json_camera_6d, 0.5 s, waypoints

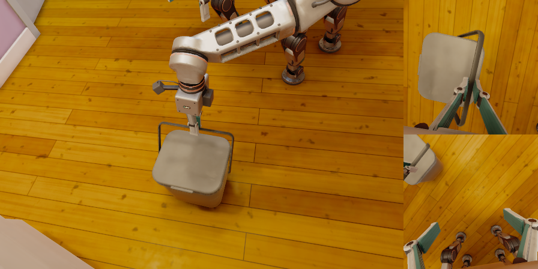R -40 -370 822, 13 53 84, -66 -59 47, 144. L -18 -21 825, 3 57 82, 28 -80 54, 12. Camera 945, -13 -53 -84
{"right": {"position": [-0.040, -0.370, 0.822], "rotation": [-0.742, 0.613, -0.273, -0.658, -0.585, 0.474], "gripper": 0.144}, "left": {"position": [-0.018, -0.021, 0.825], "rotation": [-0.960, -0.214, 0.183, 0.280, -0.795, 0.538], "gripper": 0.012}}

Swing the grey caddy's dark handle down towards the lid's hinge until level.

{"right": {"position": [-0.040, -0.370, 0.822], "rotation": [-0.742, 0.613, -0.273, -0.658, -0.586, 0.473], "gripper": 0.144}, "left": {"position": [0.004, -0.025, 0.905], "rotation": [-0.956, -0.226, 0.189, 0.294, -0.750, 0.593], "gripper": 0.003}}
